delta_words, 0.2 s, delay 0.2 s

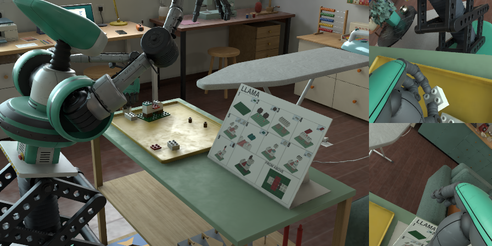R 88 272 1612, -1 100 0, 89 1 47, 96, tips 15 -12 123, 21 106 124, 4 106 125, -13 107 122, -28 104 102. L -248 707 1862, -1 100 0, 15 0 99, 8, tips 18 -30 107, 18 -62 108, 7 -45 65, -10 -41 59, -22 -41 53. Base. Camera 1536, 0 38 92, 100 0 0

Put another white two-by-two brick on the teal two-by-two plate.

R right 0 L right 30 up 21 away 19 tipaway 1 ccw 18 close 8t500497499i501504498m500500500r500500500l500500500 B500500500
